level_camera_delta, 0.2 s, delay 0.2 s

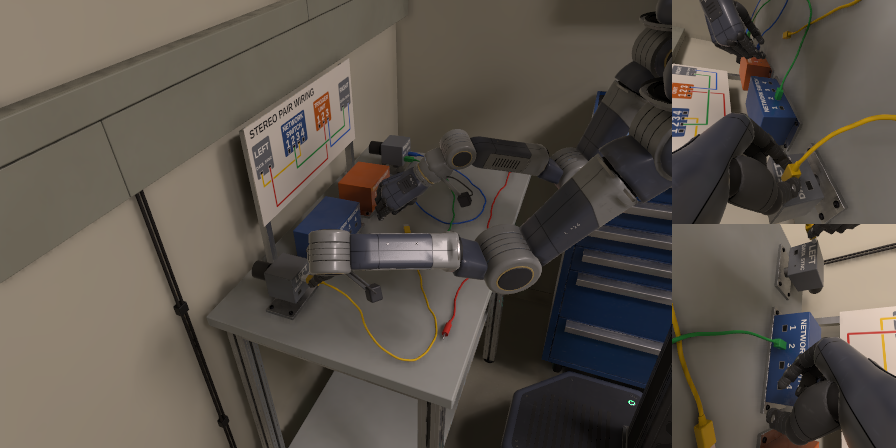R 70 654 996, -29 81 50, -86 0 -51, 13, tips 15 27 124, 15 67 126, 7 43 74, -9 40 66, -22 40 58. L -99 635 752, -53 81 26, -45 0 -89, 3, tips 17 -34 124, 16 -58 126, 7 -46 62, -10 -43 56, -22 -42 51. Base. Camera 736, -5 56 83, 100 9 0

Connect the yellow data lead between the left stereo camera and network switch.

R544521517501561499501t500499500i500501500m500500500r500500500l501499501 L500500500500500500497t502488497i502511496m500500500r500500500l500500501
